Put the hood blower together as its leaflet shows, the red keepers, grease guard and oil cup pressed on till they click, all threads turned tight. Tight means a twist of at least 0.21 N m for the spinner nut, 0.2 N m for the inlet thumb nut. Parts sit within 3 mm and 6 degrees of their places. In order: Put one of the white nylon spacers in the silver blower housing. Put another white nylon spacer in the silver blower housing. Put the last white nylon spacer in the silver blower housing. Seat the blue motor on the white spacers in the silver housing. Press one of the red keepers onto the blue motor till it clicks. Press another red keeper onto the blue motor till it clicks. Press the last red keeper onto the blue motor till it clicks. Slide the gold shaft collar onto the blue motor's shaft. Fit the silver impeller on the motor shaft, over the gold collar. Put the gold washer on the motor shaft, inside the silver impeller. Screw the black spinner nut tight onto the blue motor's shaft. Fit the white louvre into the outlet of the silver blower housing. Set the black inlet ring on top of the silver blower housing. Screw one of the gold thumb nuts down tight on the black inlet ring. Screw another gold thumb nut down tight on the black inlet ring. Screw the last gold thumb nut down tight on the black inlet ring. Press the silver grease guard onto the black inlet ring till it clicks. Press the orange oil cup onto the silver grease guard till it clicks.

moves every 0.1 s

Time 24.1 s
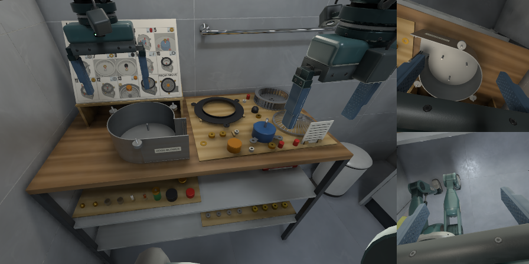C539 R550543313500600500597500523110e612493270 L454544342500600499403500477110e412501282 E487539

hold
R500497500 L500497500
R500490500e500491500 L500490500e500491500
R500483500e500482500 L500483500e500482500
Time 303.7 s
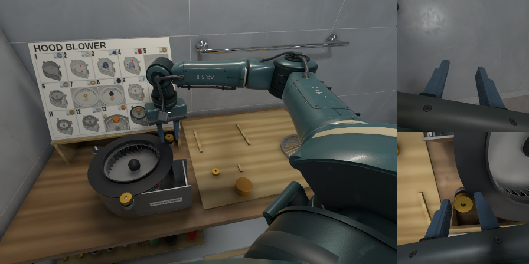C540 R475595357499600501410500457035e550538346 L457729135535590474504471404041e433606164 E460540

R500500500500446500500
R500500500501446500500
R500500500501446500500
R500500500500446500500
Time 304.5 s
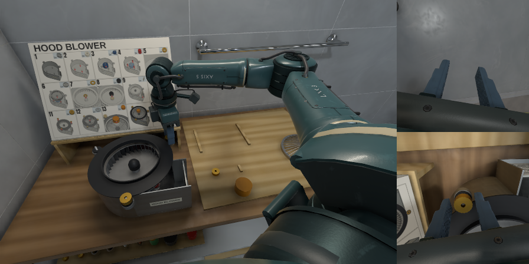C540 R475595357500600500539500408035e549537346 L457729135535590474504471404041e433606164 E460540

R500500500501446501500
R500500500501446501500
R500500500500447500500
R500500500500446500500e499497500
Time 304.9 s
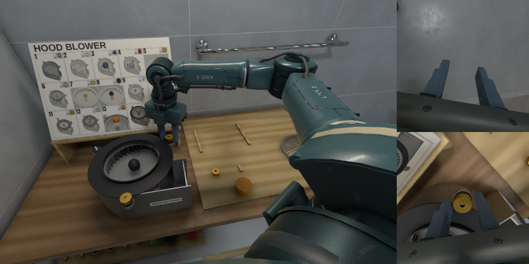C540 R475595357500600500597500475035e549538346 L457729135535590474504471404041e433606164 E460540

R500500500500446500500
R500500500501446500500
R500500500501446500500
R500500500501446500500
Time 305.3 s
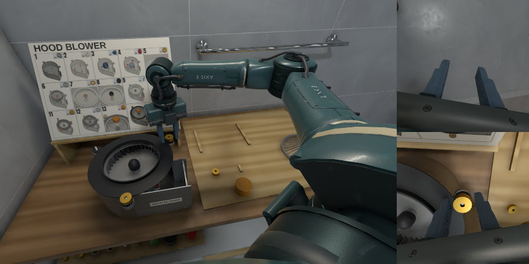C540 R475595357500600500584500554035e549538346 L457729135535590474504471404041e434606164 E460540

R500500500500447500500
R500500500500450500500
R500500500500469500500e500497499
R500500500500489500500
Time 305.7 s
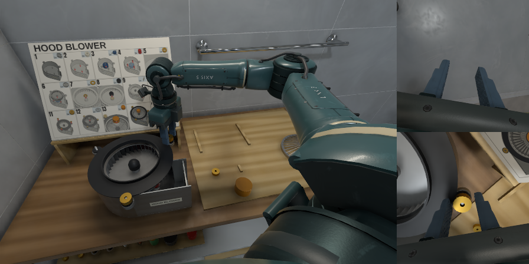C540 R475595357500600500533500595035e549538346 L457729135535590474504471404041e434606164 E460540

hold
hold
R500500500500511500479
R500500500500524500500
